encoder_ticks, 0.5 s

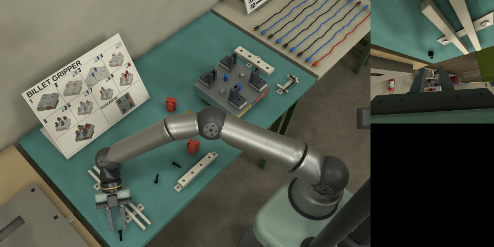R joints -24 69 32 59 20 72 67, 432 520 52, -63 44 -64, -57 -82 0, 28. Torso joints 538. Base. Camera -17 663 1251, 40 -40 -82, -71 -71 0
1776,2830,2407,2719,2272,2865,2806,28,538,0,0,2048

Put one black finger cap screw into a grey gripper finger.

1774,2840,2405,2713,2270,2862,2799,28,538,0,0,2048
